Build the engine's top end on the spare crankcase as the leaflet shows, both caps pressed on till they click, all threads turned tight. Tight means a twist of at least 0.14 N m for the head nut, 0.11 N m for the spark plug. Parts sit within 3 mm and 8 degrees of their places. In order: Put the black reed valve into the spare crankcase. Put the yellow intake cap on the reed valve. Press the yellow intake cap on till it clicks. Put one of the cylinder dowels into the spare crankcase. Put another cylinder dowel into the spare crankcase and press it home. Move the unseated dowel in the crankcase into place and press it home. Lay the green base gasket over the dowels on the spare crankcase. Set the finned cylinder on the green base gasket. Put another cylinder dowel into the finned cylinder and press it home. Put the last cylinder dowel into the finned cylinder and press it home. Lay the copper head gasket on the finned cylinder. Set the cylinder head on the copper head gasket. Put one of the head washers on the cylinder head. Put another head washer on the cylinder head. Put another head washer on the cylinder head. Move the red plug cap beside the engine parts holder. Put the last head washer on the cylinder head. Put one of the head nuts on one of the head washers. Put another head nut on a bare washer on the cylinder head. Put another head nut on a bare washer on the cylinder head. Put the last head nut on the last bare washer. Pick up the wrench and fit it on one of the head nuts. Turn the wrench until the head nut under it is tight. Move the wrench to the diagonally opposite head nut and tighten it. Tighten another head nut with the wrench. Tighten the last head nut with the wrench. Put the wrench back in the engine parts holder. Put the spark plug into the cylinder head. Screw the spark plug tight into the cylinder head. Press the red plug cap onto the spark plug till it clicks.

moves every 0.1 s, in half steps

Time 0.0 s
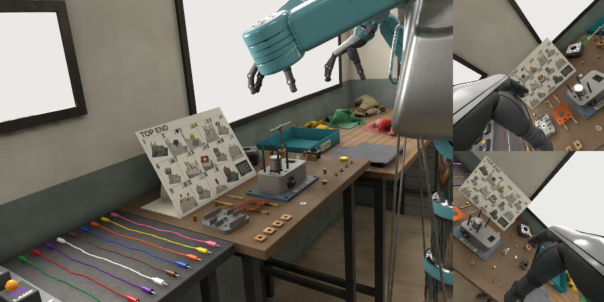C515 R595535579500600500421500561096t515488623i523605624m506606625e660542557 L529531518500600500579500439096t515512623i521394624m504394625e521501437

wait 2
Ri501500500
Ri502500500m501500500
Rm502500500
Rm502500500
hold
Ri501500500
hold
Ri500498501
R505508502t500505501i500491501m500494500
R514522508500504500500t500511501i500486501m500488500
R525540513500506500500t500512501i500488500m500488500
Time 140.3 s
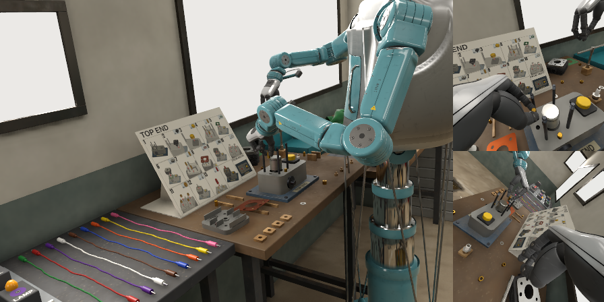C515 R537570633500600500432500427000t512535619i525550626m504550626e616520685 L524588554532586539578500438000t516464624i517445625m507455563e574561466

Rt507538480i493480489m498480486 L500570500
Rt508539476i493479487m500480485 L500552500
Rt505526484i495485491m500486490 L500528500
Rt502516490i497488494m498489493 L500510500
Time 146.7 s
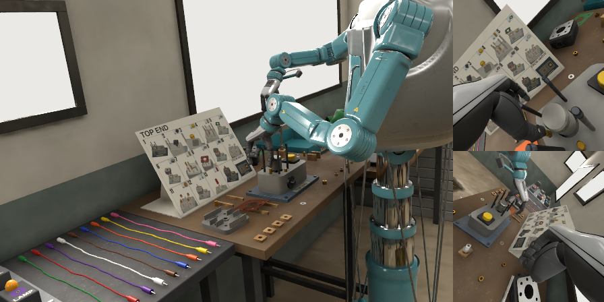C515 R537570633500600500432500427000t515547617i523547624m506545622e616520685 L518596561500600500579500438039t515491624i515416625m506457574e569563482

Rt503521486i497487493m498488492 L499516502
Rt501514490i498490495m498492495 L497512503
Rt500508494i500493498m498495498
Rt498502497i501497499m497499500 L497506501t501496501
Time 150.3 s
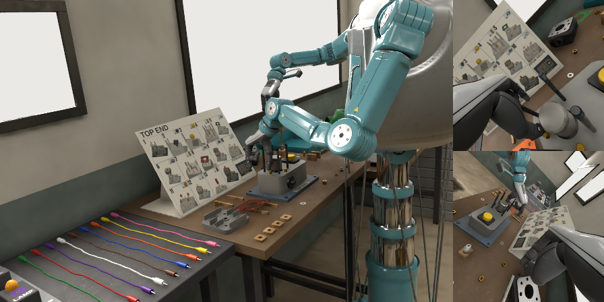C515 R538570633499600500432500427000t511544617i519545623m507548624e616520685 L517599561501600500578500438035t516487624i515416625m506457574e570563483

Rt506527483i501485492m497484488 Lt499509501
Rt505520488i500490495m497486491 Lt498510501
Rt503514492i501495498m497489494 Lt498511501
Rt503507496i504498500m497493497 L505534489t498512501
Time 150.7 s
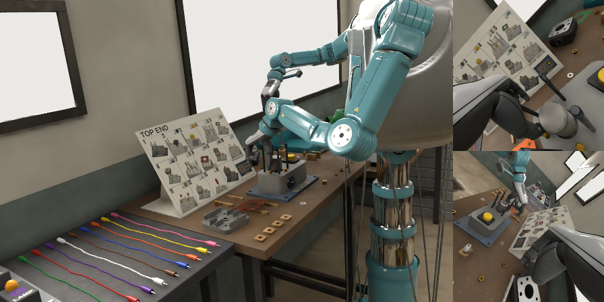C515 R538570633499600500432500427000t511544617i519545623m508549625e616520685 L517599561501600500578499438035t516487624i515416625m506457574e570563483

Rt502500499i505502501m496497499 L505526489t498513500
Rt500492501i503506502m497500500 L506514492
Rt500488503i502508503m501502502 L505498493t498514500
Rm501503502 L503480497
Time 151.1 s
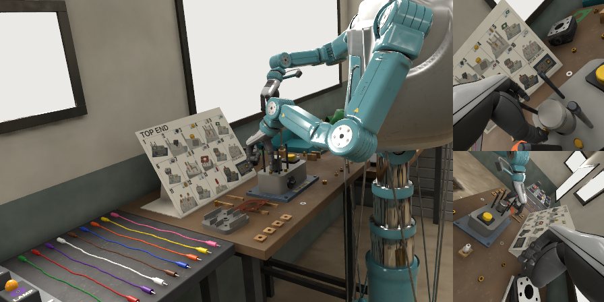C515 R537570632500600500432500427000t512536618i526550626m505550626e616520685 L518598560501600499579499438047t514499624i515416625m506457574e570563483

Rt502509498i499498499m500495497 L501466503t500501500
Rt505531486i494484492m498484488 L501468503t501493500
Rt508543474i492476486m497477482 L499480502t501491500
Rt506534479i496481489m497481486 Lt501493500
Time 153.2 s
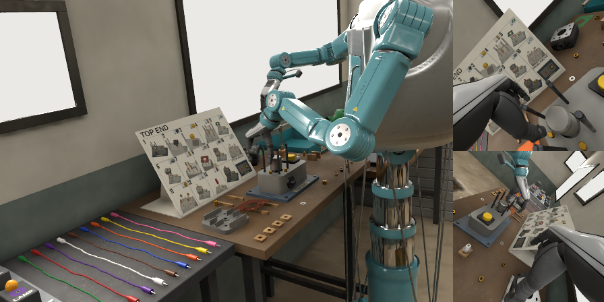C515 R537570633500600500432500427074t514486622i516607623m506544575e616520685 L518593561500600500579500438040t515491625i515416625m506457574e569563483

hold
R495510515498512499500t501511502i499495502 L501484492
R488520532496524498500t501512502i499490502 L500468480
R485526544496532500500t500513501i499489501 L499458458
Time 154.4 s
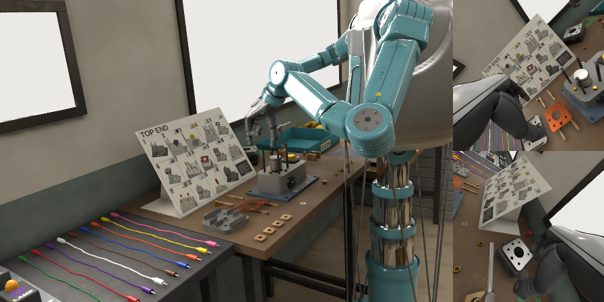C515 R529585656499600492402497481025t516518606i517572608m506544575e621521685 L517568523499600500578501438040t515491625i515416625m506457574e571549451

R483530549496538500500t501509499i501494498m501499498 L500448406
R483530549497538501500t500501500i500498500m501499500 L501452413
R483530549497538501500t500503499i500496499 L499458423
R483532549496536498500t501511497i502488496m500500498 L499468443
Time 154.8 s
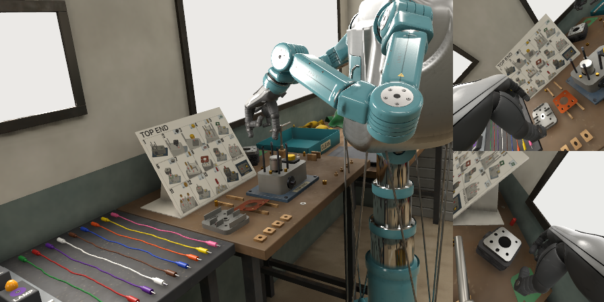C515 R526591666496599489400497508019t516522606i517570607m507543574e620525684 L517558505499600500578501438040t515491625i515416625m506457574e577538436

R483532549496536498500t501501501i500501501m499500500 L500478461
R483530549496538500500 L498488479
R485530548496538500500t500494502
R483532547496538500500m500500501
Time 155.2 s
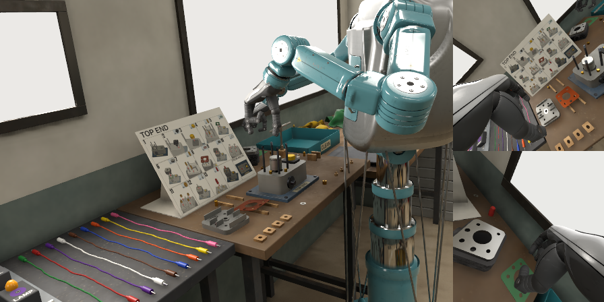C515 R522597676493599487406498535018t517524607i517570608m506543574e618531681 L517555499500600500578500438040t515491625i515416625m506457574e579534433

R485534544496538498500
R485536539496538498500
R487540534498534499500
R490550526497522501500
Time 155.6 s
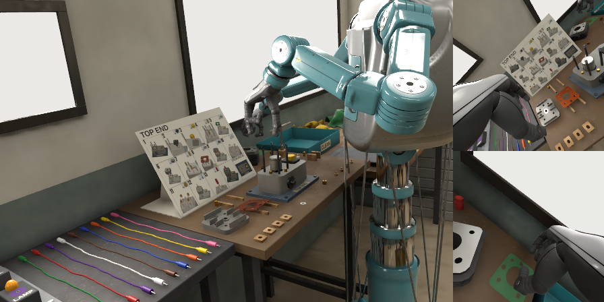C515 R519605685491599486419501558019t517523607i517571608m506543574e614539676 L517555499500600500579500438040t515491625i515416625m506457574e579534433

R493556521
R496552514500502500500
R498542505
R500524500
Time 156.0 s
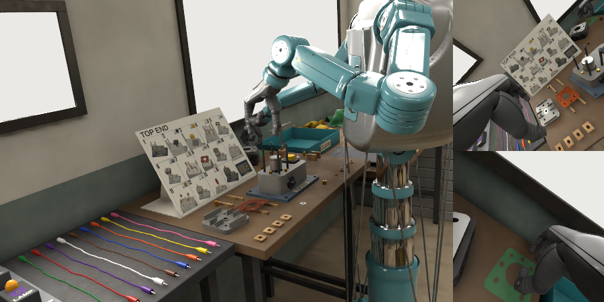C515 R518615688490598485421501562019t517523607i517571608m506543574e611544672 L517555499500600500579500438040t515491625i515416625m506457574e579534433

R500508500502500501500
hold
hold
R491514505
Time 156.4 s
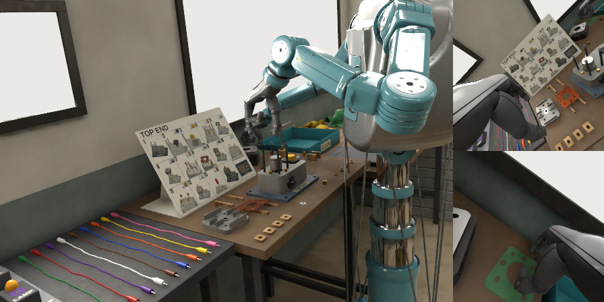C515 R518617688490598486421500562019t517523607i517571608m506543574e610545671 L517555499500600500579500438040t515491625i515416625m506457574e579534433

R483528510
R479530513
R483526510
R491520505
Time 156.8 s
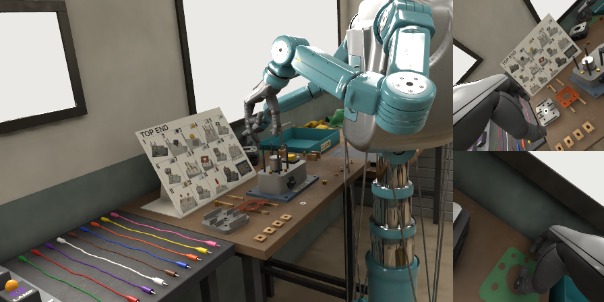C515 R515622690490598486421501562019t517523607i517571608m506543574e604547667 L517555499500600500579500438040t515491625i515416625m506457574e579534433

R497516501
hold
R500504500
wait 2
Rt500505500i500495500
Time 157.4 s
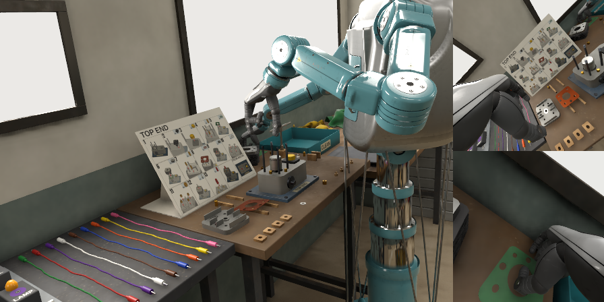C515 R514624690490598486421500562019t517523606i517570608m506543574e603547666 L517555499500600500579500438040t515491625i515416625m506457574e579534433

R500502500
Ri500495500
Ri501495500
Rt501502500i501495500
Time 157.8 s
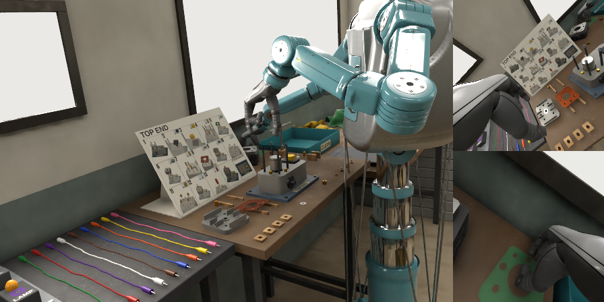C515 R514624690490598486421501562012t517527606i517565608m506543574e603547666 L517555499500600500579500438040t515491625i515416625m506457574e579534433

Rt501502500i501495500
Rt500503500i500495500
Rt500501500i499500500
Rt500502499i500498499m500500499
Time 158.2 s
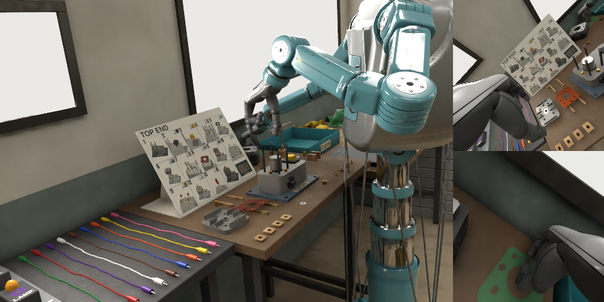C515 R514624690489598486421500562009t517528607i518561608m506543574e603547666 L517555499500600500579500438040t515491625i515416625m506457574e579534433

Rt500504498i501496497m500500497
Rt500505498i501494497
Rm500500497
Rm500500497
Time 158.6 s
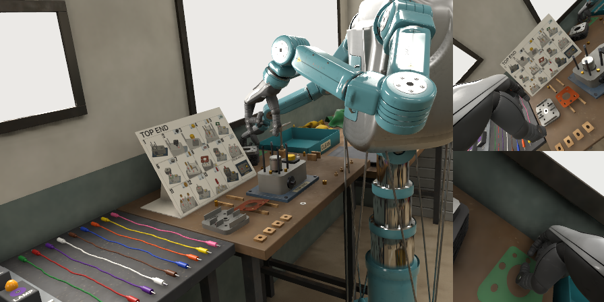C515 R514624690490598486421500562008t518529607i518562608m506543571e603547666 L517555499500600500579500438040t515491625i515416625m506457574e579534433

Rm500500497
Rm500500497
hold
Rm500500497
R500500500
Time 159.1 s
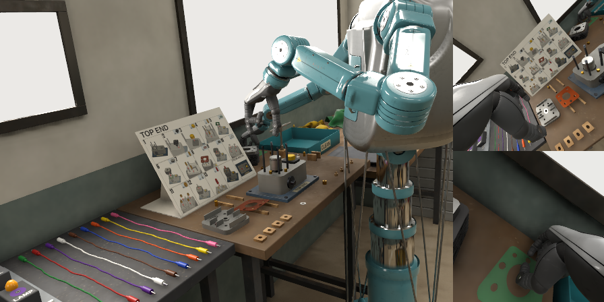C515 R514624690490598486421500562008t518529607i518562608m506543567e603547666 L517555499500600500579500438040t515491625i515416625m506457574e579534433

R500494500m500500497
R500486500
R502476501
R505466498t499503497m500501498
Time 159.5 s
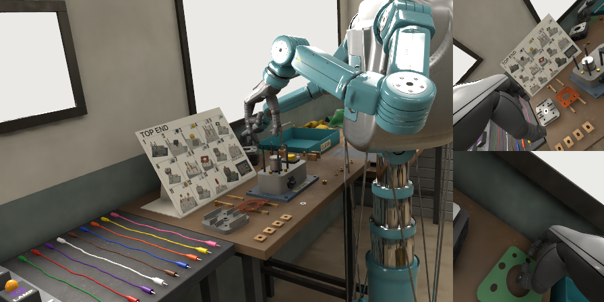C515 R514621690490598486421500562008t518529607i518562608m506543564e604547668 L517555499500600500579500438040t515491625i515416625m506457574e579534433

R508448497t499501498i501496498
R510428491t499500498m500501500
R511408490t499500499m500500502
R512396488t499501499m500500503
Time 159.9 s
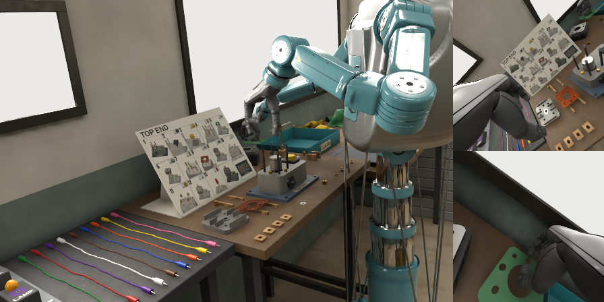C515 R516607689489598486421500562010t517529606i518562608m506544564e611541674 L517555499500600500579500438040t515491625i515416625m506457574e579534433

R510392491t500502499m500500502
R506396492t500503498i501496498m500501500
R504416482498496499500t500504498i501495498m500501498
R501438463498490499500i501494498
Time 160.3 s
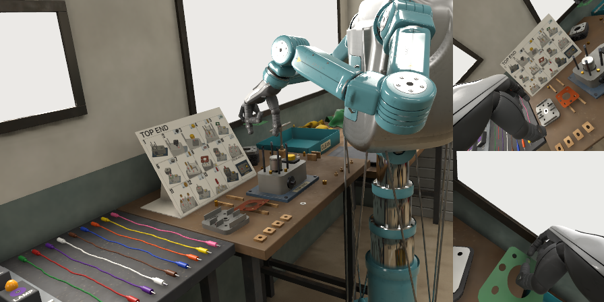C515 R518586686489598486421500561009t517529607i518562608m506545565e615532680 L517555499500600500579500438040t515491625i515416625m506457574e579534433

R502466435500482500500t500503498
R502484411500474500500t499501499i500496498e501494503
R504494397498470499500t499500499m500499501
R505496391498470499500m500499502
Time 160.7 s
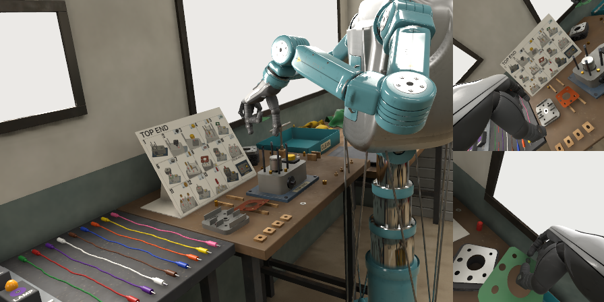C515 R518581669492598485412500547009t517529607i518562608m506545564e615530681 L517555499500600500579500438040t515491625i515416625m506457574e579534433

R506498387500470500500
R506496387500470500500t500501499
R506496389498470499500t500502499
R504498388498468499500
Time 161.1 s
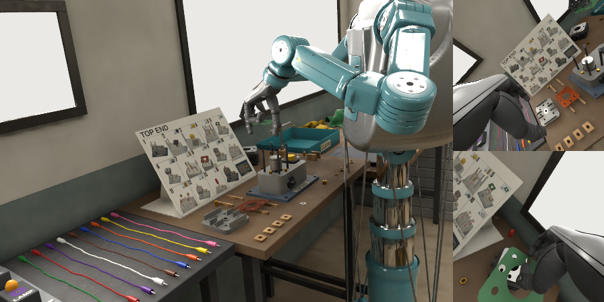C515 R520580645496599483404500527009t517529607i518562608m506544565e612535678 L517555499500600500579500438040t515491625i515416625m506457574e579534433

R504498388500468500500
R506496387500470500500m500500501
R506496387498470499500
R504496386498470499500
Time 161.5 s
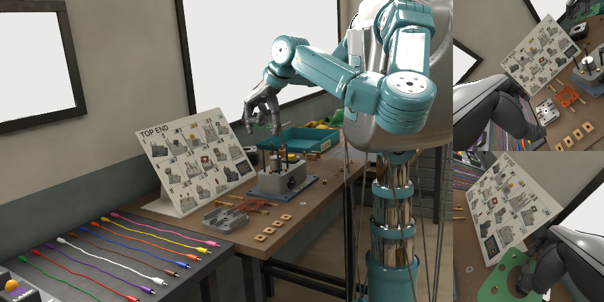C515 R521580625499599483400500508009t517529607i518562608m506544566e605542671 L517555499500600500579500438040t515491625i515416625m506457574e579534433

R504496388500470500500
R506496389500468500500
R506496389498468499500e449520453
R506498389498470499500e447518448
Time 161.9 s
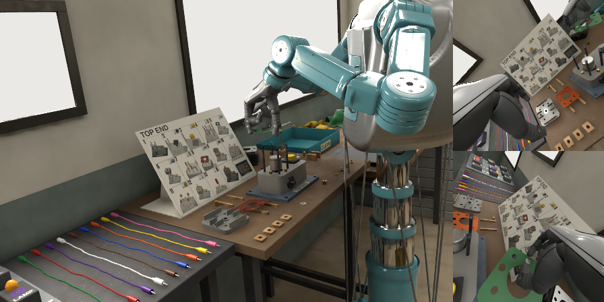C515 R522579598504598483402501482009t517529607i518562608m506544566e594548661 L517555499500600500579500438040t515491625i515416625m506457574e579534433

R506498389500470500500e446516443
R506496387500470500500
R506496389500470500500
R505496391498472499500
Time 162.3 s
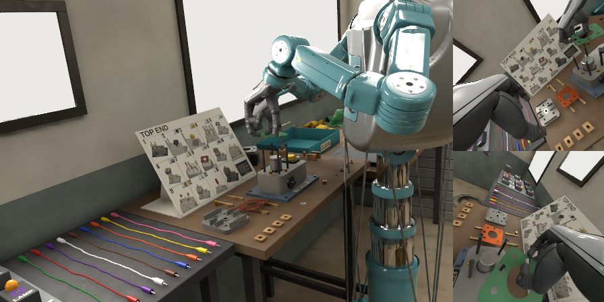C515 R523578577507599484407501464009t517529607i518562608m506544566e583551648 L517555499500600500579500438040t515491625i515416625m506457574e579534433

R505498406497474501500
R505502425499478502500
R503514453500486500500t500501498i501497499
R502522477
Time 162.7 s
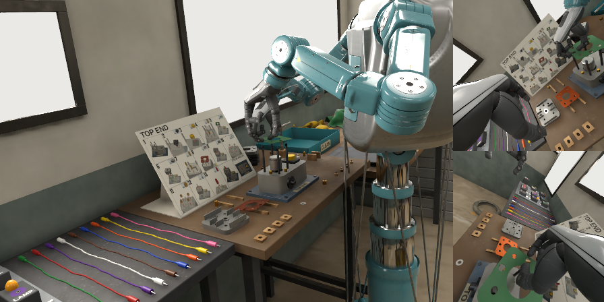C515 R524579559510599486415501448009t517529607i518562608m506544566e577552638 L517555499500600500579500438040t515491625i515416625m506457574e579534433

R499518493
Ri500497499
hold
hold
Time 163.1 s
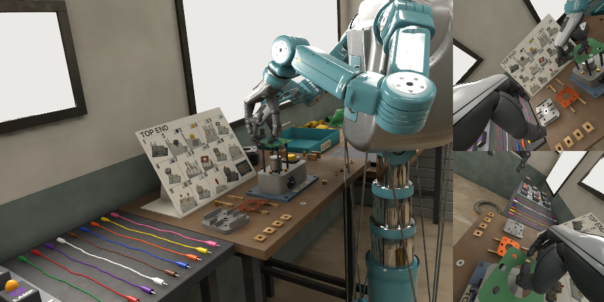C515 R524581557510598486415501447009t517529606i518562608m506544566e577553637 L517555499500600500579500438040t515491625i515416625m506457574e579534433

R501502498498502504500
R502504496499506508500
R501508498
R501508498
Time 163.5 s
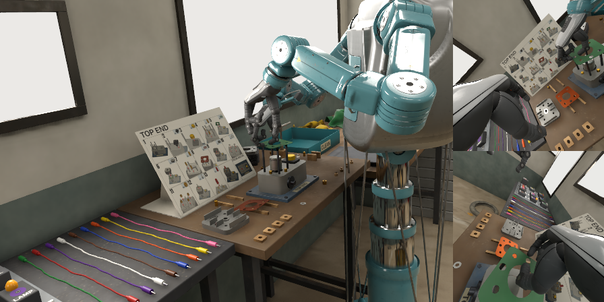C515 R524582557506599485414498449009t517529606i518562608m506544566e579554637 L517555499500600500579500438040t515491625i515416625m506457574e579534433

R500506500
hold
hold
Ri501498499
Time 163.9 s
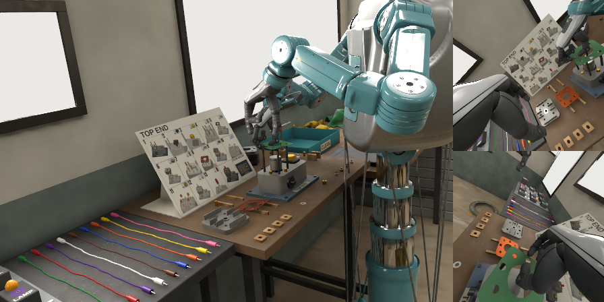C515 R524583557506599485414498449009t517529606i518562608m506544566e579554637 L517555499500600500579500438040t515491625i515416625m506457574e579534433

Rt500501500i500499500
Rt500499500i500501500
Rt500498500
Rt500497500i500503500
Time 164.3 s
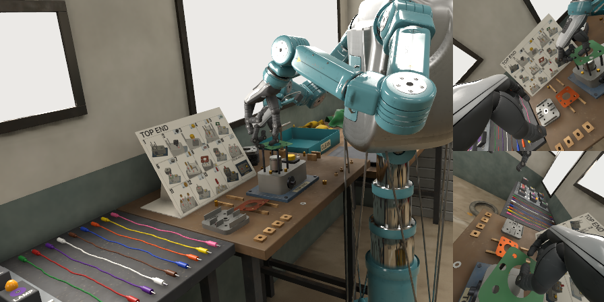C515 R524583557506599485414498449011t517528606i518563608m506544566e579554637 L517555499500600500579500438040t515491625i515416625m506457574e579534433

Rt499493501i499508500m500500503
Rt499493500i499509499m500499505
Rt500496500m500500506
Rt500499500
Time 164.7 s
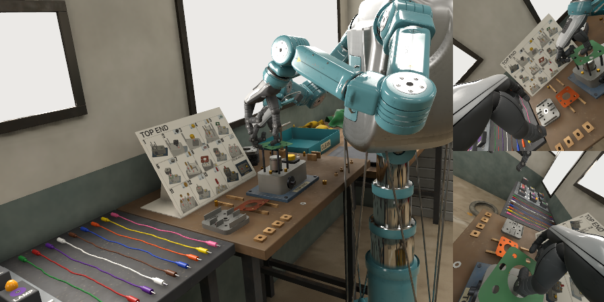C515 R524583557506599485414498449022t517521606i517572608m506544572e579554637 L517555499500600500579500438040t515491625i515416625m506457574e579534433

Rm500500503
hold
hold
R500482500
R500464500
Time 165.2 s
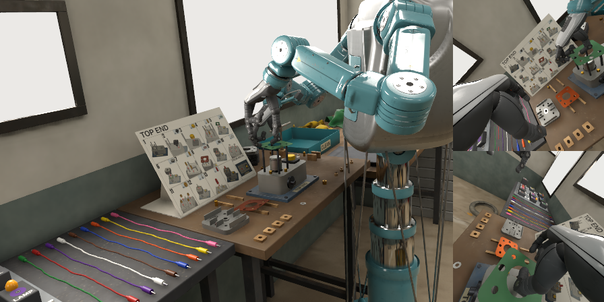C515 R524581557506599485414497450022t517521607i517572607m506543574e578554637 L517555499500600500579500438040t515491625i515416625m506457574e579534433

R498458499
R500464500
R500478500
hold
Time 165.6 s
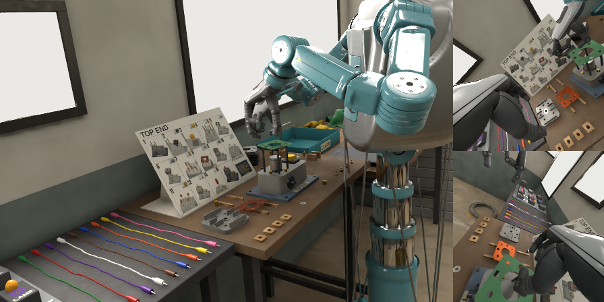C515 R524574557506599485414497450022t517521607i517572607m506543574e576552637 L517555499500600500579500438040t515491625i515416625m506457574e579534433

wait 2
Rt500500501i499501502m500500501
Rt501495508i499508511m500501512
Rt502484516i501520517m499513534
Rt499473515i502525514m498544547
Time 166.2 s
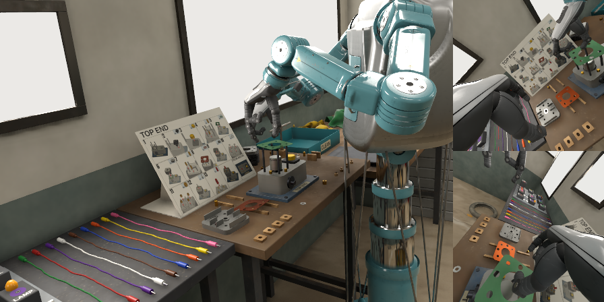C515 R524574557506599485414498449042t518511619i516588623m505548599e576552637 L517555499500600500579500438040t515491625i515416625m506457574e579534433

Rt500474508i504520506m498558537
Rt498482501m499548516
Rt498492499i503506499m500526502
hold
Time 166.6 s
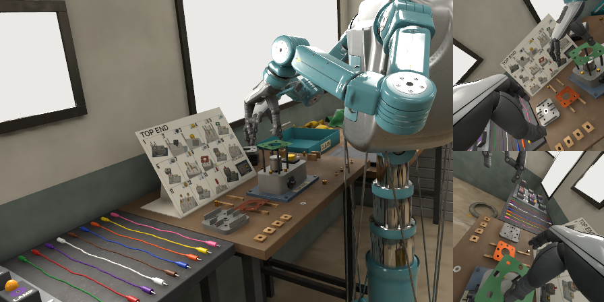C515 R524574557506599485414498449096t516488623i520604625m504604626e576552637 L517555499500600500579500438040t515491625i515416625m506457574e579534433

hold
hold
R512494507505500502500t500501500i500499500
R525490513513500506500t500512503i500492502m500496500
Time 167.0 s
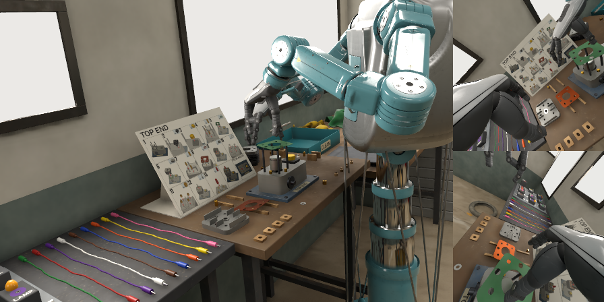C515 R525574558505599487414498449096t515489623i521601626m504606625e576552637 L517555499500600500579500438040t515491625i515416625m506457574e579534433

R531486518517498510500t500502501i500499500m500497500
R531488518518498508500
R525498513515500506500
R515506506509500504500
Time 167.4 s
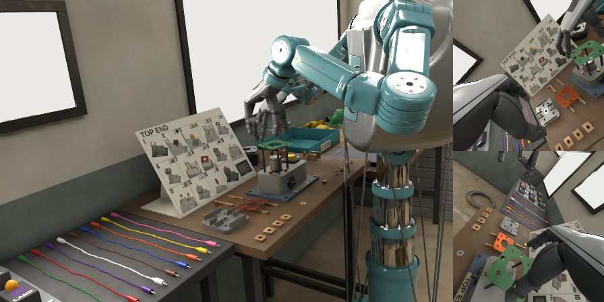C515 R531572561499600499414499449094t515491624i521597627m504603625e576551639 L517555499500600500579500438040t515491625i515416625m506457574e579534433

R507508503
hold
hold
hold
R498516499
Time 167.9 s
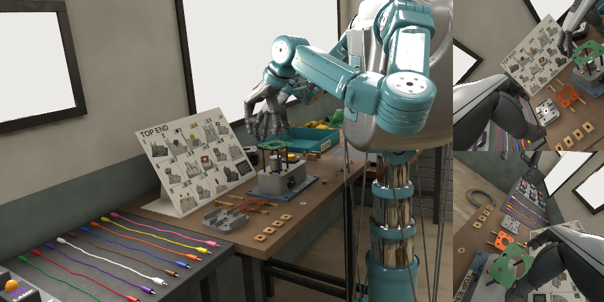C515 R531573562499600500414499448094t515491624i521598627m504603625e576551639 L517555499500600500579500438040t515491625i515416625m506457574e579534433

R501532498
R500536500
R500530500
R500518500
